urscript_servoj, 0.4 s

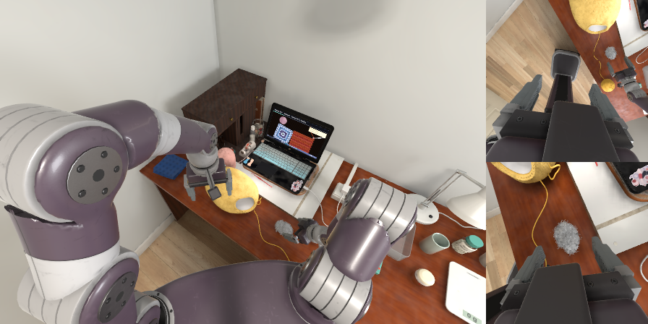R joints 47 57 70 60 -70 -40 -10, 342 -298 92, 52 32 -79, 52 -85 0, 94. L joints -30 16 -1 120 0 45 30, 350 23 482, 0 0 -100, 0 -100 0, 94. Torso joints 894. Camera 17 -15 1024, 62 -10 -78, -17 -99 0
servoj([0.8257, 0.9865, 1.2191, 1.0525, -1.2295, -0.6895, -0.1832]) # right
rq_move(0) # right
servoj([-0.5160, 0.2758, -0.0148, 2.1026, -0.0003, 0.7794, 0.5164]) # left
rq_move(0) # left
set_torso([0.894])

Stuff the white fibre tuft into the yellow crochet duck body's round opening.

servoj([0.8102, 1.0406, 1.2009, 1.0126, -1.2198, -0.6897, -0.1760]) # right
servoj([-0.5160, 0.2765, -0.0150, 2.1014, -0.0002, 0.7802, 0.5165]) # left
